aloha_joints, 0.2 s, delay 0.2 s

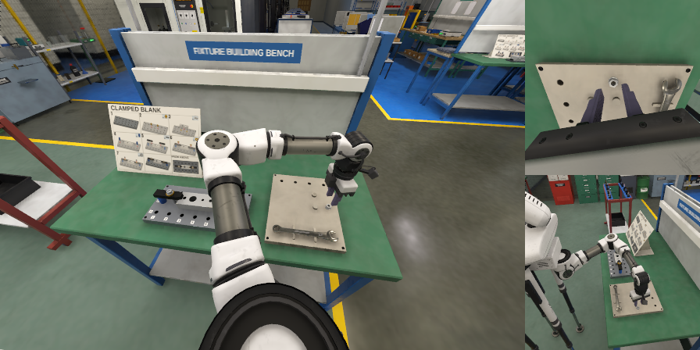R joints -32 101 92 109 -100 -85 0, 678 -183 56, 0 0 -100, -97 -24 0, 33. Torso joints 640. Base. Head 8 44. Camera 251 11 555, 71 10 -70, 14 -99 0
[-0.555, 1.756, 1.602, 1.896, -1.739, -1.489, -0.004, 0.30, 0.640, 0.000, 0.000, 0.000, 0.139, 0.770]

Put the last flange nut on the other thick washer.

[-0.559, 1.711, 1.647, 1.919, -1.671, -1.448, -0.031, 0.30, 0.640, 0.000, 0.000, 0.000, 0.139, 0.770]
